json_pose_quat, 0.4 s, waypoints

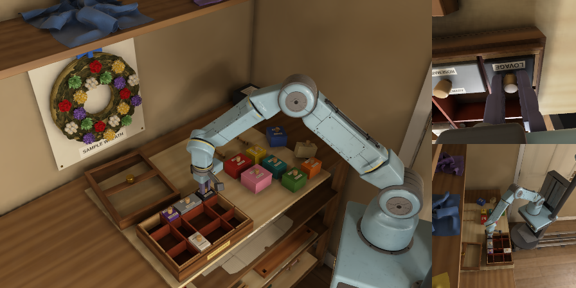R 641 65 85, 0 -1 -100, -36 -93 1, 14. Camera 243 956 1015, 29 -74 -60, -93 -37 0
{"arm": {"position": [0.641, 0.065, 0.085], "rotation": [0.004, 0.984, -0.181, 0.002], "gripper": 0.014}}

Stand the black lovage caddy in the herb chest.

{"arm": {"position": [0.641, 0.065, 0.084], "rotation": [0.005, 0.984, -0.181, 0.001], "gripper": 0.028}}
